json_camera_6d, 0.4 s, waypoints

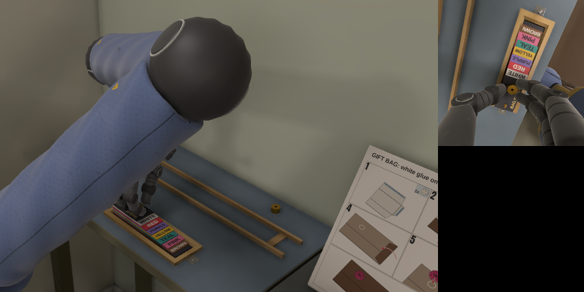R -172 120 1252, -4 87 48, -48 41 -78, 18, tips 0 -21 177, 15 19 178, -15 20 178. Base. Camera 775, 4 -87 -48
{"arm": {"position": [-0.172, 0.120, 1.252], "rotation": [0.879, 0.257, -0.401, -0.475, 0.411, -0.778], "gripper": 0.018, "thumb": [0.000, -0.021, 0.177], "index": [0.015, 0.019, 0.178], "middle": [-0.015, 0.020, 0.178]}, "base": [0.000, 0.000, 0.000]}

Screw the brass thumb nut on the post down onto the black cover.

{"arm": {"position": [-0.174, 0.119, 1.254], "rotation": [0.960, -0.107, 0.260, 0.279, 0.472, -0.836], "gripper": 0.017, "thumb": [0.000, -0.021, 0.176], "index": [0.015, 0.019, 0.178], "middle": [-0.015, 0.019, 0.178]}, "base": [0.000, 0.000, 0.000]}
